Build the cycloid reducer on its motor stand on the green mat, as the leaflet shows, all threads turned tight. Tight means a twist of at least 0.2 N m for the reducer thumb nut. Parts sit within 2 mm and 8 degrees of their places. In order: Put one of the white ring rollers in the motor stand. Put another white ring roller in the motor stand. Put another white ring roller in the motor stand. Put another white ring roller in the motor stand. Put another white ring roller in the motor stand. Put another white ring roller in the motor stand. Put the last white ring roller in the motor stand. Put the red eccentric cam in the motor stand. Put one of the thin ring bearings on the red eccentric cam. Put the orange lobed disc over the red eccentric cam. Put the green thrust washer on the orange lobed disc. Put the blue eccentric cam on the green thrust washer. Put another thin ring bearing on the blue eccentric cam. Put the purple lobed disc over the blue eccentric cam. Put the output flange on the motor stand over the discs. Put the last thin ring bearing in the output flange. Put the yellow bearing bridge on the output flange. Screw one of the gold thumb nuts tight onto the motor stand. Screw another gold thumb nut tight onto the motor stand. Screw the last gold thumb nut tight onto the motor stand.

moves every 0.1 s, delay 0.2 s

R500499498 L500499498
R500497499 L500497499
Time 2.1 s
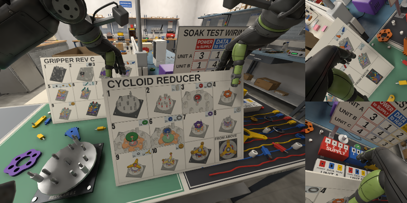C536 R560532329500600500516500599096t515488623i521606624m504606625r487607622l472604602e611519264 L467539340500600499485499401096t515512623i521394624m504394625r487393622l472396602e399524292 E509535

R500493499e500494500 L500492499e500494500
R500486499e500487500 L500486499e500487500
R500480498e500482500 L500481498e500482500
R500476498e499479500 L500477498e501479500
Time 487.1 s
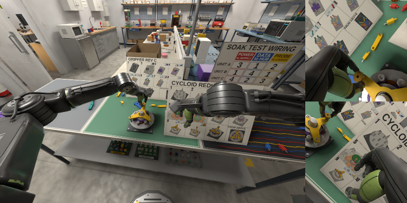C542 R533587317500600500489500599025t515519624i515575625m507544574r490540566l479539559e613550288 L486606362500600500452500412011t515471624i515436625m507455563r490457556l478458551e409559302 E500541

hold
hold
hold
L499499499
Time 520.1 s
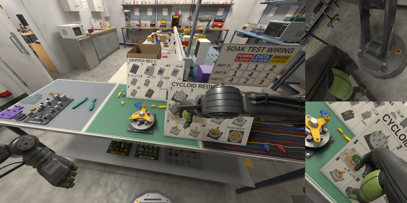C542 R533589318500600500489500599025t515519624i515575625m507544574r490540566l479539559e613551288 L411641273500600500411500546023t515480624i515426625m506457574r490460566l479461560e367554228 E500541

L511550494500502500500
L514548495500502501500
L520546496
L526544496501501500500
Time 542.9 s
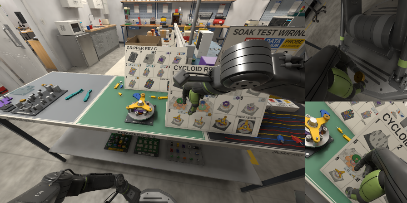C542 R533569318500600500489500599025t515519624i515575625m507544574r490540566l479539559e610542288 L470730266500600500414500550011t516472624i515437626m507455563r490457556l478459551e413622266 E500541

R500499499e502490500 L500480499e502481500
Re502490500 L500481499e503481499
Re502490500 L500483500e503483498
Re501492500 L500485500e501486499
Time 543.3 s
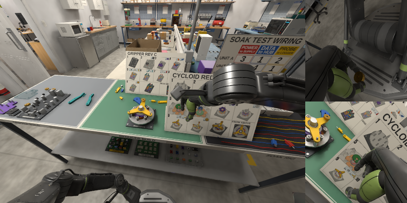C542 R533578318500600500489500599025t515519624i515575625m507544574r490540566l479539559e612546288 L470730266500600500414500550011t516472624i515437626m507455563r490457556l478459551e413622266 E500541

Re501494500 L500487499e500488500
Re501495500 L500488499e500489500
L500490500e500491500
R500498499 L500492499e500493500
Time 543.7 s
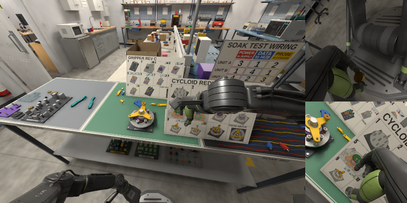C542 R533585318500600500489500599025t515519624i515575625m507544574r490540566l479539559e612549288 L470731266500600500414500550011t516472624i515437626m507455563r490457556l478459551e413622265 E500541

R500498498 L500494499
hold
hold
hold
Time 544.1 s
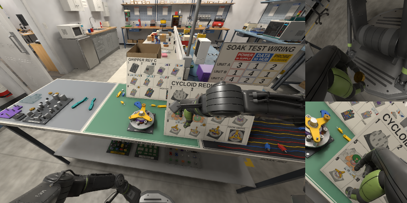C542 R533588318500600500489500599025t515519624i515575625m507544574r490540566l479539559e613550288 L471731266500600500414500550011t516472624i515437626m507455563r490457556l478459551e413621265 E500541

hold
L498497500
L493490501
L487480502
L480471503
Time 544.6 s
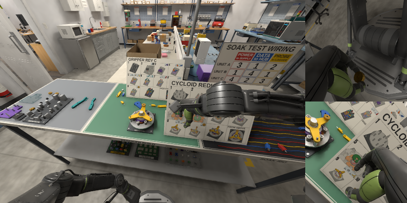C542 R533587318500600500489500599025t515519624i515575625m507544574r490540566l479539559e613550288 L470730266500600500414500550011t516472624i515437626m507455563r490457556l478459551e413621265 E500541

L474466503
L470464504499499501500e466469503
L469465503i502512497e468468500
L467465503500499500500e468468494
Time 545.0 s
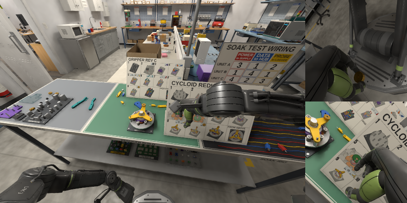C542 R533587318500600500489500599025t515519624i515575625m507544574r490540566l479539559e613550288 L460717267500600500413500550011t516472624i515437626m507455563r490457556l478459551e401612267 E500541

L466466501
L466467501
L465468501
L464468501499499500500
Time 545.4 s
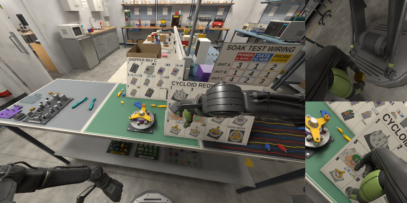C542 R533588318500600500489500599025t515519624i515575625m507544574r490540566l479539559e613550288 L446702268500600500413500549011t516471624i516436626m507455563r490457556l478459551e386598264 E500541

L465468501
L465467502500499500500
L467467501
L470464502500499501500
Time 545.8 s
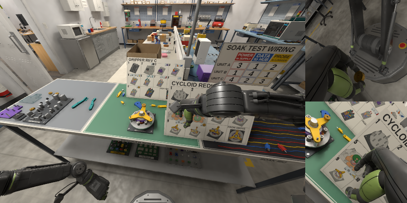C542 R533588318500600500489500599025t515519624i515575625m507544574r490540566l479539559e613551288 L431688269500600500412500548011t516471624i516436626m507455563r490457556l478459551e376584256 E500541

L474461502500498501500
L478458503500497500500
L482456503499497500500
L485454503499497500500
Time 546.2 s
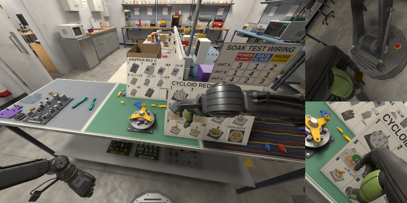C542 R533588318500600500489500599025t515519624i515575625m507544574r490540566l479539559e613551288 L418672270500600500411499546011t516471624i516436626m507455563r490457556l478459551e370571246 E500541

L489454504500496500500
L492453505500496501500
L494452504499496501500
L495452504499496500500i501514496e501485478
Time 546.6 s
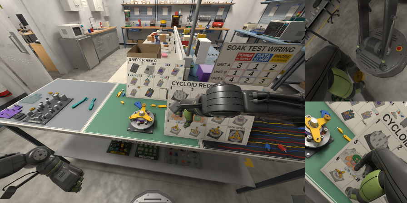C542 R533587318500600500489500599025t515519624i515575625m507544574r490540566l479539559e613550288 L412652272500600500409500541011t516471624i516436626m507455563r490457556l478459551e367559235 E500541

L495453505500496500500e502490478
L496453507500495500500
L498454509500494500500
L501455515500492500500
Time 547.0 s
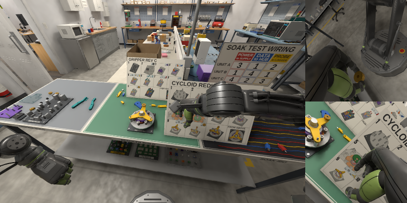C542 R533587318500600500489500599025t515519624i515575625m507544574r490540566l479539559e613550288 L409631274499600500406499535011t516471624i515436626m507455563r490457556l478459551e368551225 E500541

L505457522499490500500
L510462528499488500500
L514467533500486500500
L516472537500484500500
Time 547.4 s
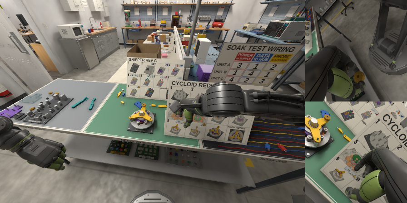C542 R533587318500600500489500599025t515519624i515575625m507544574r490540566l479539559e613550288 L410612282499600500403499523011t516471624i515436626m507455563r490457556l478459551e368550222 E500541

L518476539500483499500
L519480540501482499500
L519484539501482500500
L519489536501481500500
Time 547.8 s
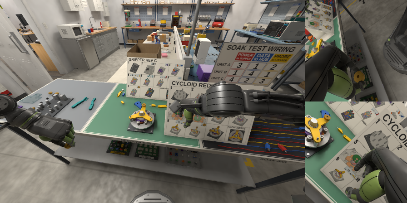C542 R533587318500600500489500599025t515519624i515575625m507544574r490540566l479539559e613550288 L417601299500600499400500499011t516471624i515436626m507455563r490457556l478459551e367554232 E500541

L518492534501481500500
L517495533500481500500
L516498532500481500500
L515500531501481500500e505502523
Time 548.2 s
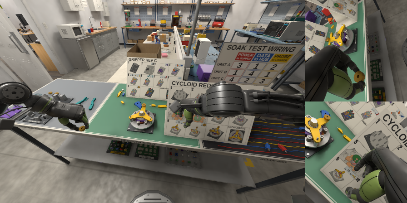C542 R533587318500600500489500599025t515519624i515575625m507544574r490540566l479539559e613550288 L424597315500600499404500471011t516471624i515436626m507455563r490457556l478459551e368558244 E500541

L515500530501482500500
L515500529501482500500
L515501527501481500500
L515501523501481500500
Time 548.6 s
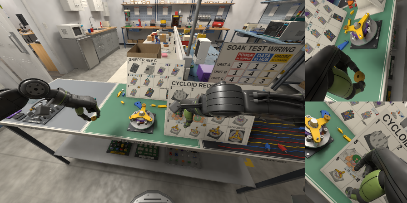C542 R533587318500600500489500599025t515519624i515575625m507544574r490540566l479539559e613550288 L430598329500600499416500446011t516471624i515436626m507455563r490457556l478459551e370560254 E500541

L515500517501481501500
L515500512501481501500
L514500508501481500500
L514500505500481500500
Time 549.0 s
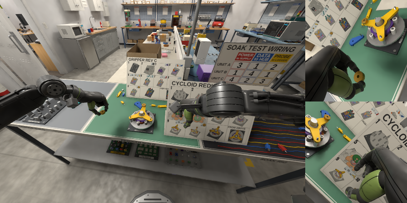C542 R533587317500600500489500599025t515519624i515575625m507544574r490540566l479539559e613550288 L437598339500600499435499424011t516471624i515436626m507455563r490457556l478459551e373562263 E500541

L514499502500481500500
L514499500501482500500
L514500499500482500500
L514500498500481500500
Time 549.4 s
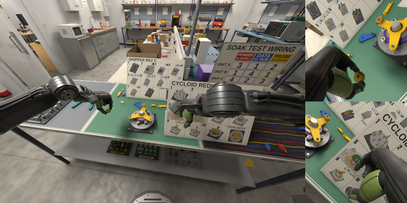C542 R533587317500600500489500599025t515519624i515575625m507544574r490540566l479539559e613550288 L442599341500600500459500409011t516471624i515436626m507455563r490457556l478459551e376562269 E500541

L514499499500481500500
L514499499500481500500e513499520
L514500498500481500500e515499521
L514500498500481500500e517501522
